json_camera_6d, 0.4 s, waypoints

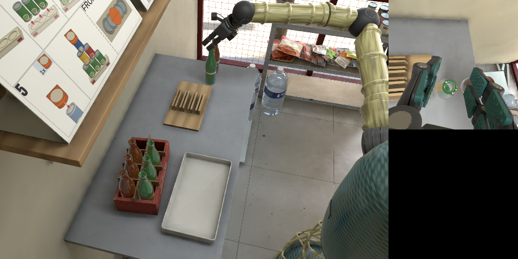R 74 -383 1516, -49 27 83, 55 -64 54, 48. Camera 1167, 0 -63 -77
{"arm": {"position": [0.074, -0.383, 1.516], "rotation": [-0.674, -0.718, -0.171, 0.548, -0.642, 0.536], "gripper": 0.048}}

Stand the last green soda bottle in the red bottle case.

{"arm": {"position": [0.074, -0.363, 1.544], "rotation": [-0.675, -0.719, -0.167, 0.553, -0.643, 0.530], "gripper": 0.048}}
